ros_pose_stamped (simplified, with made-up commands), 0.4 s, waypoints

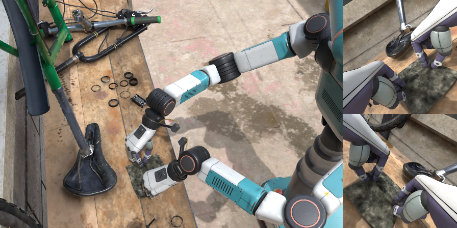R 695 -60 767, -2 16 -99, 93 38 4, 4, tips 15 38 122, 23 59 122, 7 54 124, -9 32 78, -18 32 70. L 678 43 767, 3 -16 -99, -100 4 -4, 3, tips 15 -39 122, 24 -59 122, 6 -54 123, -9 -31 78, -18 -32 70. Camera 774 650 1845, -16 -63 -76, -97 24 0
right_pose: {position: {x: 0.6954, y: -0.0602, z: 0.7667}, orientation: {x: -0.556, y: -0.827, z: -0.061, w: 0.053}}
right_gripper: {position: 0.0035}
right_thumb: {thumb_x: 0.0149, thumb_y: 0.0379, thumb_z: 0.1222}
right_index: {index_x: 0.0233, index_y: 0.0588, index_z: 0.1220}
right_middle: {middle_x: 0.0069, middle_y: 0.0542, middle_z: 0.1236}
right_ring: {ring_x: -0.0088, ring_y: 0.0315, ring_z: 0.0780}
right_little: {little_x: -0.0183, little_y: 0.0320, little_z: 0.0702}
left_pose: {position: {x: 0.6777, y: 0.0432, z: 0.7666}, orientation: {x: 0.691, y: -0.718, z: 0.070, w: 0.043}}
left_gripper: {position: 0.0025}
left_thumb: {thumb_x: 0.0149, thumb_y: -0.0387, thumb_z: 0.1222}
left_index: {index_x: 0.0237, index_y: -0.0588, index_z: 0.1221}
left_middle: {middle_x: 0.0063, middle_y: -0.0538, middle_z: 0.1233}
left_ring: {ring_x: -0.0087, ring_y: -0.0315, ring_z: 0.0780}
left_little: {little_x: -0.0184, little_y: -0.0321, little_z: 0.0702}

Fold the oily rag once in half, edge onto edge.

right_pose: {position: {x: 0.6941, y: -0.0613, z: 0.7618}, orientation: {x: -0.557, y: -0.827, z: -0.057, w: 0.057}}
right_gripper: {position: 0.0004}
right_thumb: {thumb_x: 0.0149, thumb_y: 0.0456, thumb_z: 0.1226}
right_index: {index_x: 0.0235, index_y: 0.0536, index_z: 0.1209}
right_middle: {middle_x: 0.0059, middle_y: 0.0472, middle_z: 0.1226}
right_ring: {ring_x: -0.0089, ring_y: 0.0314, ring_z: 0.0775}
right_little: {little_x: -0.0183, little_y: 0.0325, little_z: 0.0712}
left_pose: {position: {x: 0.6767, y: 0.0435, z: 0.7634}, orientation: {x: 0.691, y: -0.718, z: 0.067, w: 0.045}}
left_gripper: {position: 0.0000}
left_thumb: {thumb_x: 0.0150, thumb_y: -0.0454, thumb_z: 0.1225}
left_index: {index_x: 0.0237, index_y: -0.0535, index_z: 0.1208}
left_middle: {middle_x: 0.0063, middle_y: -0.0478, middle_z: 0.1233}
left_ring: {ring_x: -0.0087, ring_y: -0.0314, ring_z: 0.0769}
left_little: {little_x: -0.0180, little_y: -0.0327, little_z: 0.0710}
